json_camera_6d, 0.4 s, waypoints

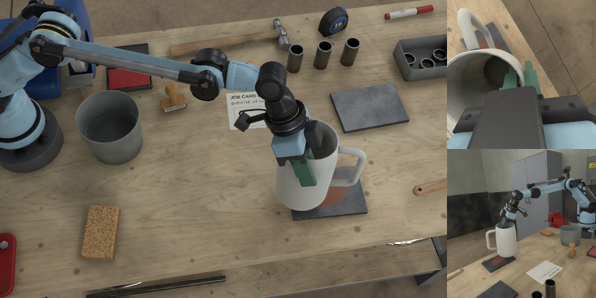R 156 49 888, 37 73 58, -25 68 -69, 13. Camera 967, 0 -49 -87
{"arm": {"position": [0.156, 0.049, 0.888], "rotation": [0.892, -0.112, -0.437, -0.253, 0.678, -0.690], "gripper": 0.013}}

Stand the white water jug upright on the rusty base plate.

{"arm": {"position": [0.186, 0.074, 0.908], "rotation": [0.841, 0.086, -0.534, -0.430, 0.706, -0.563], "gripper": 0.000}}
